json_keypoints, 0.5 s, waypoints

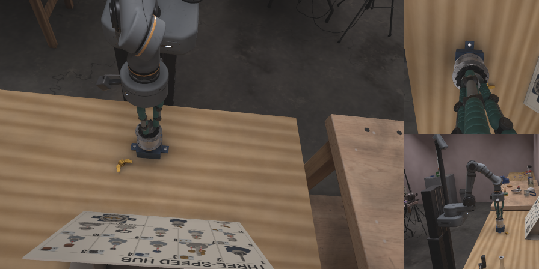R 450 84 138, 0 0 -100, 69 73 0, 24. Base. Camera 868 162 795, -52 9 -85, -3 99 12
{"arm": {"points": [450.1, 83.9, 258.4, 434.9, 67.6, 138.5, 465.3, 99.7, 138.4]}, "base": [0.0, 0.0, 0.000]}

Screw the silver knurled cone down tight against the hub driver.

{"arm": {"points": [449.0, 85.4, 258.4, 429.5, 92.0, 138.4, 469.0, 79.4, 138.5]}}
